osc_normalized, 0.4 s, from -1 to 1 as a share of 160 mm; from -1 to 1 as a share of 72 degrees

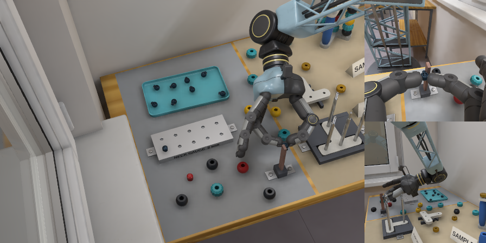R 501 189 871, -91 17 -37, 17 99 3, 7, tips 0 -17 158, 30 95 176, 0 13 161, -30 95 176. Base. Camera -47 462 1715, 62 -6 -78, -19 -98 -8

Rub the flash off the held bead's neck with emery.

[0.011, -0.005, -0.137, 0.000, 0.000, 0.000, 1.00, 0.000, 0.000, 0.000, 0.000, 0.000, 0.000, 0.000, 0.000, 0.000, 0.000, 0.000, 0.000, 0.000, 0.000, 0.000]
